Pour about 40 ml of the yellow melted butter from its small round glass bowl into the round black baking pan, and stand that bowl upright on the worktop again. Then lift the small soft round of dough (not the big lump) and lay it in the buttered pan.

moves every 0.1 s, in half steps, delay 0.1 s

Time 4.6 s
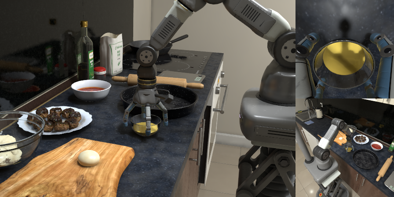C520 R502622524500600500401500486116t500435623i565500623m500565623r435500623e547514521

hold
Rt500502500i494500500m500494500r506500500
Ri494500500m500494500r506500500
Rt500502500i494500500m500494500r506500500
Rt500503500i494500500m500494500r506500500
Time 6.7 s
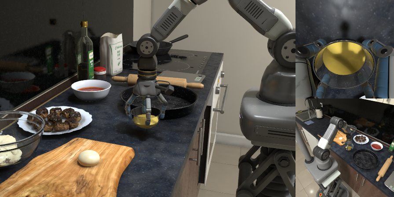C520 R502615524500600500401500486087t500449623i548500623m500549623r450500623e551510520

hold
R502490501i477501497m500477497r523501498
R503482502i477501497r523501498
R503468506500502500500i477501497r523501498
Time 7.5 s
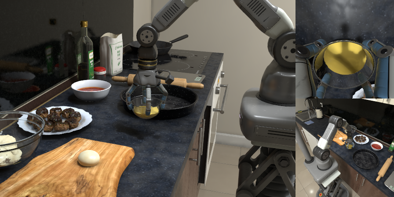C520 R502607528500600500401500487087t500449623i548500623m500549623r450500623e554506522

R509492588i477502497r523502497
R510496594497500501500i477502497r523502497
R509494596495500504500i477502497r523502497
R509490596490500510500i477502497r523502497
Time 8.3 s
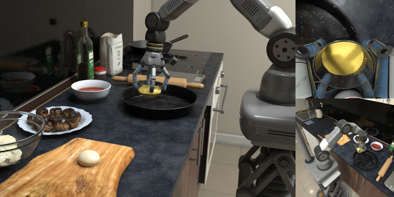C520 R504603566490598486401488488087t500449623i548500623m500549623r450500623e559510544

R505496531475500520500i477503497r523503497
R505506515476500518500i477503497r523503497
R505516507477500519500i477503497r523503497
R505520503480500518500i477503497r523503497
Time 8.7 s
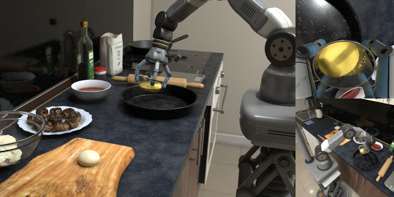C520 R505603574474590465405470493087t500449623i548500623m500549623r450500623e562516555

R505522503481500517500i477503497r523503497
R505518503483500513500i477503497r523503497
R503510502484500512500i477503497r523503497
R503500502486500513500i477503496r523503497
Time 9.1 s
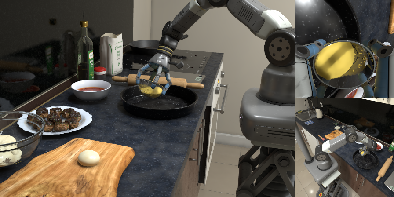C520 R505608574465582455408460497087t500449623i548500623m500549623r450500623e563521559

R505494503486500513500i477504496r523504497
R505490503487500511500i477504497r523504497
R507492504485500510500i477504497r523504497
R505492503487500511500i477504497r523504497
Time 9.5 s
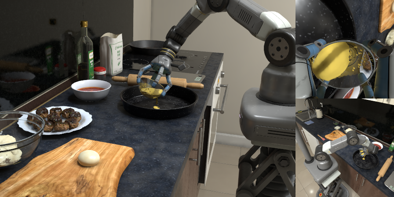C520 R505607575459573446412452502087t500449623i548500623m500549623r450500623e564524563

R505492503488500509500i477504497r523504497
R503492502492500507500i477504496r523504497
Ri477504496r523504497
R503498499i477504497r523504497
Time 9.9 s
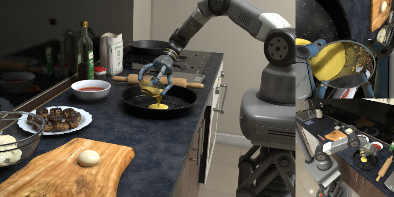C520 R506606575454565440416447507087t500449623i548500623m500549623r450500623e566528566

Ri477504497r523504497
Ri477504497r523504497
Ri477504496r523504497
Ri477504496r523504497
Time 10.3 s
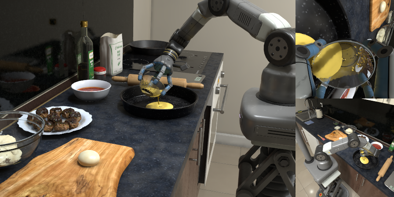C520 R506606575454565440416447507087t500449623i548500623m500549623r450500623e566528566

Ri477504496r523504497
Ri477504497r523504497
Ri477504497r523504497
Ri477504497r523504497
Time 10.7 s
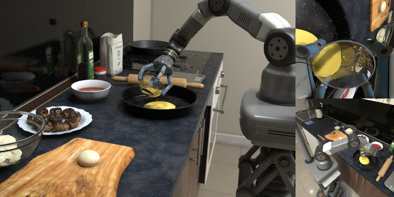C520 R506606575454565440416447507087t500449623i548500623m500549623r450500623e566528566

Ri477504496r523504497
Ri477504496r523504497
Ri477504496r523504497
R501498498503500499500t500512500i477504497r523505497
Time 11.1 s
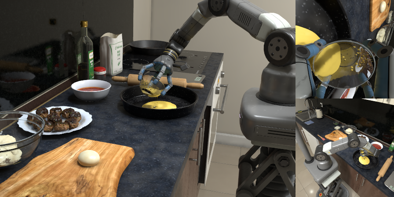C520 R506606575454565440416447507087t500449623i548500623m500549623r450500623e566528566

R499500497507500495500i477505497r523505497
R499504495515500486500i477505497r523505497
R498508492524500479500i477505497r523505497
R496508491529500478500i477505496r523505497
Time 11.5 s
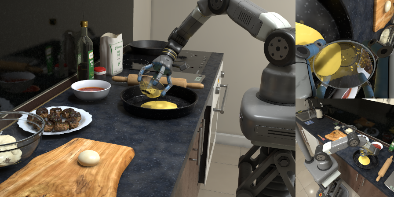C520 R505607575457571444413451504087t500449623i548500623m500549623r450500623e565526564

R496508491531500479500i477505496r523505497
R497506494532500477500i477505497r523505497
R499502495530500476500i477505497r523505497
R500494496530500476500i477505496r523505497
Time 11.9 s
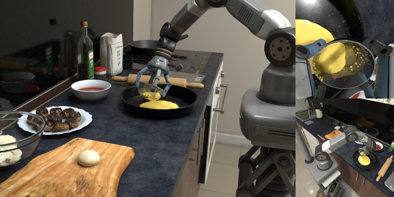C520 R505610574471588463406467494087t500449623i548500623m500549623r450500623e561519557

R499490497530500476500i477505496r523505497
R501488498530500476500i477505496r523505497
R501488498531500479500i477505497r523505497
R501492498527500481500i477505497r523505497
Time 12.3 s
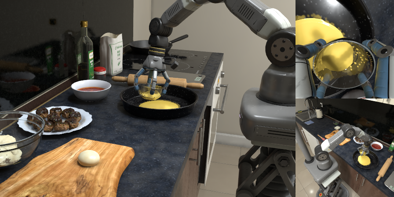C520 R505609574489598484402487488087t500449623i548500623m500549623r450500623e558515549

R503494499521500484500i477505497m500477496r523505497
R502494501510500490500i477505496r523505497
R502496501i477505496r523505497
Ri477505496r523505496
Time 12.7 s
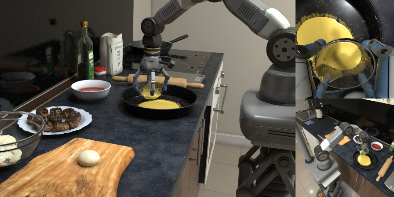C520 R505608574500600500401500487087t500449623i548500623m500549623r450500623e555515544

R504498500500500500500i477505497r523505497
Ri478505497r523505497
Ri478505496r523505497
Ri477505496r523505497
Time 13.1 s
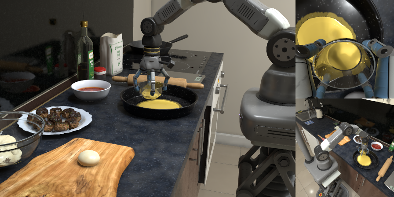C520 R505608574500600500401500487087t500449623i548500623m500549623r450500623e555515544

Ri477505496r523505497
R502494497i477505496r523505497
R501488491i477505496r523505497
R501484475i478505496r523506497
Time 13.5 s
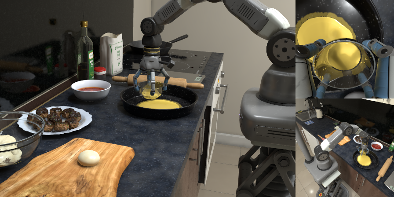C520 R505608574500600500401500487087t500449623i548500623m500549623r450500623e555515544

R499484453i478506496r522506497
R498488432i477506496r522506497
R495492414i477506496r522506497
R495496402i477506497r523506497
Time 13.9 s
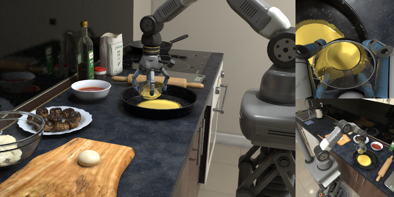C520 R504606564500600500401500487087t500449623i548500623m500549623r450500623e556510539

R496498400t500511500i478506497r523506497
R496498400i477506497r522506497
R496498403i477506496r522506497
R496506412i477506496r522506497
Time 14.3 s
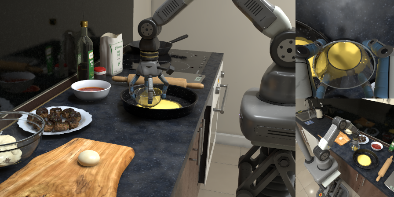C520 R503606542500600500401500487087t500449623i548500623m500549623r450500623e555506528

R497518426i477506496r522506497
R498534448i477506497r522506497
R500550472i477506497r522506497
R502552489i477506496r522506497
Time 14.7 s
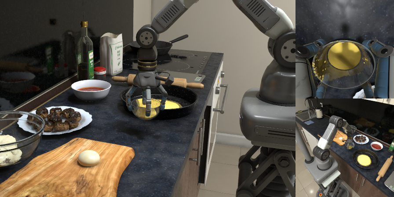C520 R502610526500600500401500487087t500448623i548500623m500549623r450500623e553507521

R502544497i477506496r522506497
R502528501i477506496r522506497
R503516502i477506496r522506497
R503508502i477506496r522506497
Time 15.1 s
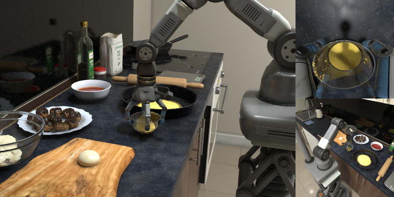C520 R501621524501600500401501487087t500448623i548500623m500549623r450500623e548513520

R503504502i477506496r522506497
R502502501t500506500i488503499m500488499r511503499
Rt500501500i500500501m500500501r500500501
Rt500498500i502500500m500502500r498500500
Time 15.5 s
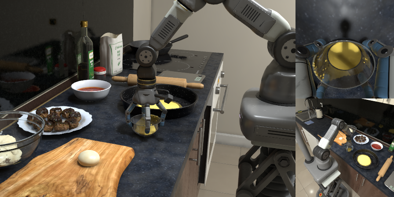C520 R501622524500600500401500487087t500448623i548500623m500549623r449500623e547514520

Rt500496500i504500500m500504500r496500500
Rt500490500i512500500m500511500r490500500
Rt500488500i514500500m500513500r488500500
Rt500492500i510500500m500509500r492500500
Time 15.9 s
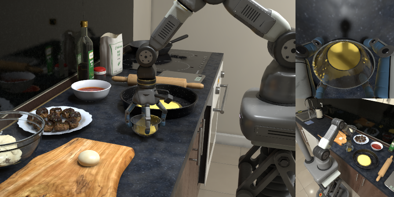C520 R501622524500600500401500487103t500440623i557500623m500557624r442500623e547514520

Rt500498500
hold
hold
Rt500501500
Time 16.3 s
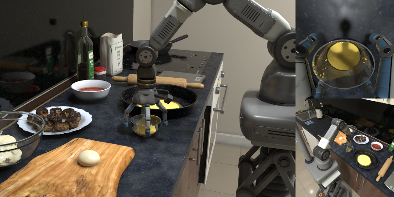C520 R501622524500600500401500487113t500436623i563500623m500563624r437500623e547514520

hold
hold
hold
R503488502
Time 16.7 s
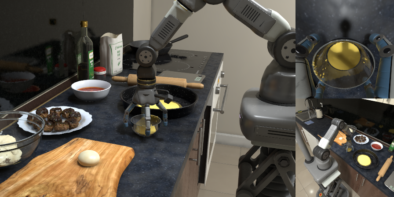C520 R501622524500600500401500487112t500437623i564500623m500563624r437500623e547514520

R503474502
R502448501
R500424500
R495424493502504501500
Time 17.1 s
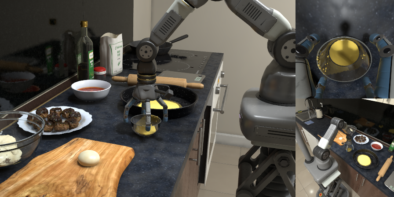C520 R501617524500600500401500487112t500437623i564500623m500563624r437500623e550511520

R486438485501508503500
R468464467500514504500
R453486450500520504500t500506501i495500500m500495500r506500500
R443496435499524506500t500512500i488500500m500489499r512500500
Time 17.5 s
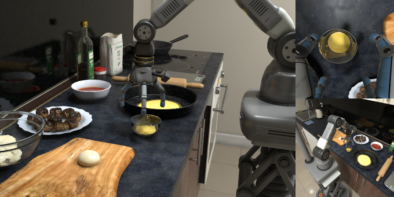C520 R497604520498600500400498493112t500437623i564500623m500563624r437500623e554506517

R441498426498526508500r512500500
R444498421496526507500t500507500i496500500m500496500r504500500
R448500419495526509500t500503500i496500500m500496500r503500500
R451506414495528509500t500496500i494500500m500493500r506500500
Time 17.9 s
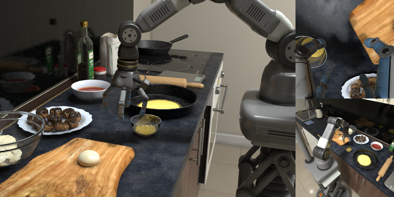C520 R484604504494600500401494512091t500448623i553500623m500553623r448500623e548513510

R454510408493528508500t500497500i497500500m500497500r502500500
R458512406493526508500t500498500m500498500r501500500
R462512406493524508500t500508500i491500500m500491500r509500500
R471510418493522505500t500504500i501500500m500501500r499500500
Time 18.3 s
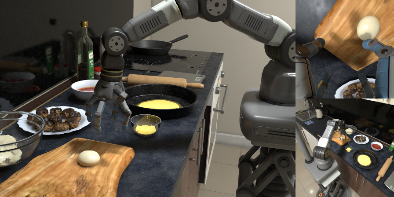C520 R473606484489599498406490533090t500446623i550500623m500549623r451500623e542525500

R480508435493518505500i502500500
R488504461495510504500
R497500482t500499500
hold
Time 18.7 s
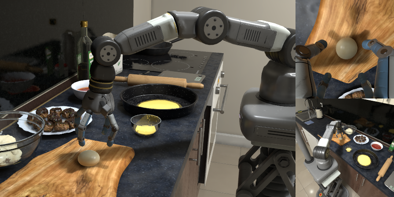C520 R468608469486599496412489545085t500450623i549500623m500549623r451500623e540538493

hold
hold
R501498503t500498500i501500500m500502500r499500500
R498504503499502502500
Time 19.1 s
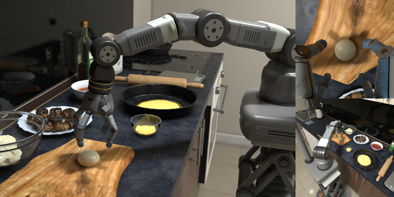C520 R468609468485599496412489545086t500450623i550500623m500550623r450500623e540538493

R494514506498502503500t500499500
R493524505497500505500i501500500r499500500
R487534502498498508500
R487538499498498508500
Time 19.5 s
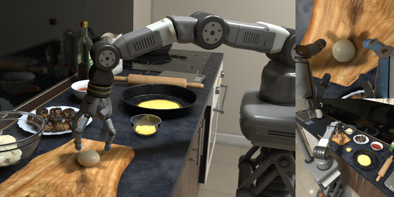C520 R466612469483598495412488546089t500449623i551500623m500551623r449500623e539540494

R488536497496500507500
R490528497497500505500
R496516500500500504500
R500506500
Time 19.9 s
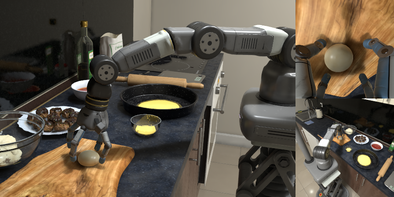C520 R463620468479597493413484546089t500449623i551500623m500551623r449500623e538547494

hold
hold
Rt500506500i495500500m500494500r505500500
R502498501t500512500i489500500m500488500r512500500
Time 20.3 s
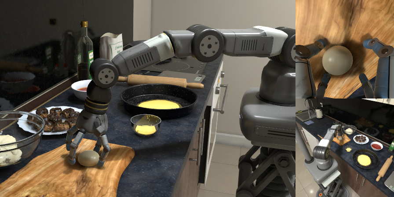C520 R462621468478597493413483546089t500449623i551500623m500551623r449500623e538548493

Ri489500500m500488500
Rt500508500i488500500m500488500r512500500
R503496502t500512500i488500500m500488500r512500500
Rt500512500i488500500m500488500r512500500
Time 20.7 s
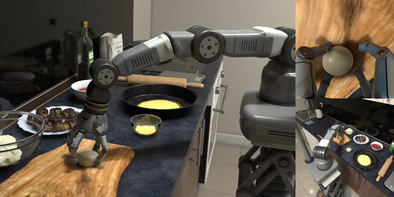C520 R462622468478597493413483546067t500460623i540500624m500540623r459500624e538549493

Rt500513500i487500500m500488500r513500500
Rt500513499i488500499m500488500r514500499
Rt500505498i496500498m500496499r506500498
Rt500506498i495500498m500495498r507500497
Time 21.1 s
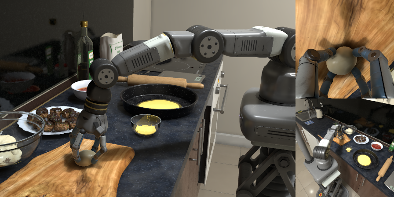C520 R462622468478597493413483546041t500472624i526500624m500527624r470500624e538549493

Rt500506498i495500499m500495498r507500498
R503498502
hold
R503498502
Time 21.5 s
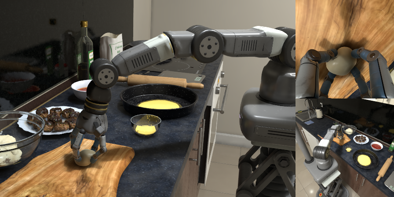C520 R462622468478597493413483546038t500474623i525500623m500525623r471500624e538549493

hold
hold
R503500502
hold
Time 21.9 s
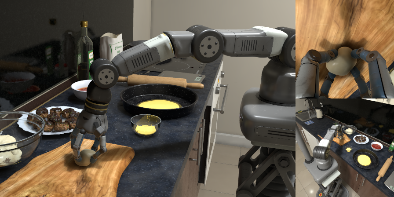C520 R462622468478597493413483546037t500474623i524500623m500525623r472500624e538549493

hold
hold
R504500500
hold
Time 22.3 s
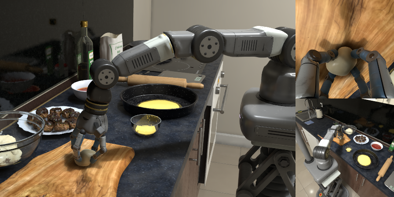C520 R462622468478597493413483546036t500475623i524500623m500525623r472500624e538549493

R503498502
hold
hold
hold
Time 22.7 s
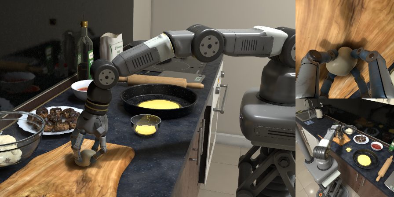C520 R462622468478597493413483546036t500475623i524500623m500525623r472500624e538548493

hold
hold
hold
R503492502
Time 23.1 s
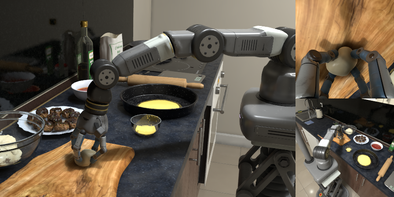C520 R462622468478597493413483546036t500475623i524500623m500524623r473500624e538548493

R505484503
R506472501
R508462502
R508466502
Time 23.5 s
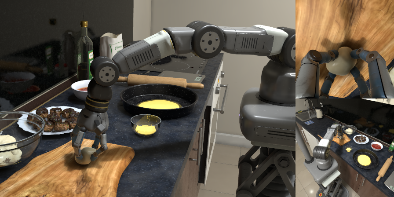C520 R463619468478597493413483546035t500475623i523500623m500524623r473500624e538545493

R505478503
R503488502
R503494502
hold
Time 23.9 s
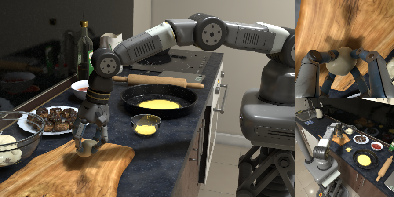C520 R463615468478597493413483546035t500476623i523500623m500524623r473500624e539541494

hold
R502492508
R501488519500502500500
R501476542500508500500
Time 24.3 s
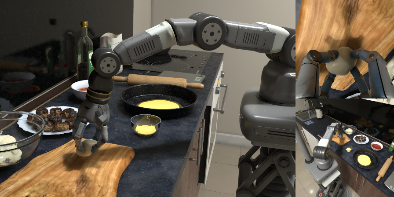C520 R463614469478597493413483546035t500476623i523500623m500524623r473500624e539540494

R500466567499514502500
R502460589500518500500
R505462602500518500500
R508472609500520500500
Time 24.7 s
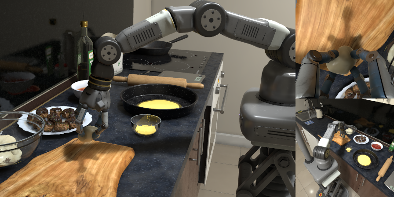C520 R463608482477597495418483554035t500476623i523500623m500524623r473500623e540531500

R513484609500522500500
R517492610500522500500
R522494610500522500500
R527496608501522498500r504500499
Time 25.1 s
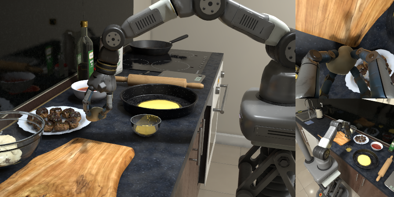C520 R465605506476597498427483566034t500476623i523500623m500524623r473500623e542523511

R531498606501522498500
R536498604500524500500
R540496602502524501500
R545496598502522501500
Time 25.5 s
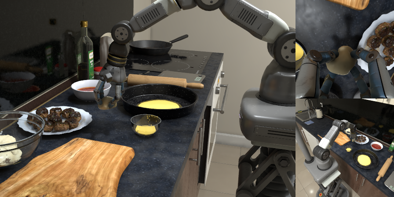C520 R471605529476597502440484578034t500476623i523500623m500524623r474500623e545518522

R549498595500522500500
R552498593501522498500
R554496589501522498500
R557496584500522500500
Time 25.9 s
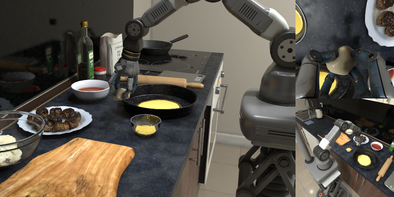C520 R482605553477597507456484588034t500476623i523500623m500524623r474500623e552512533

R562498580500524500500
R566498578502524501500
R568498574501522498500
R570500571501522498500
